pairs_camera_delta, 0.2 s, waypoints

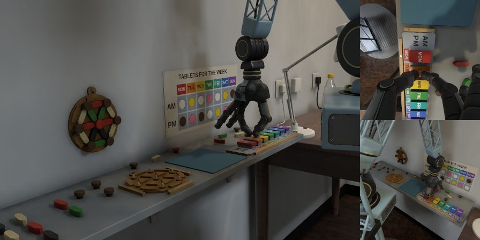R 248 36 1253, 4 98 18, -75 -9 66, 3, tips 0 -14 175, 30 122 159, 0 11 178, -30 115 166. Camera 340, -4 -98 -19

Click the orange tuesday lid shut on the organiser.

position x=+2 y=+13 z=+4 rotation rx=+0.3 ry=+0.0 rz=-0.1 grip=+4 thumb thumb_x=+0 thumb_y=-2 thumb_z=+1 index index_x=+0 index_y=+2 index_z=-2 middle middle_x=+0 middle_y=+2 middle_z=+1 ring ring_x=+0 ring_y=+5 ring_z=-4
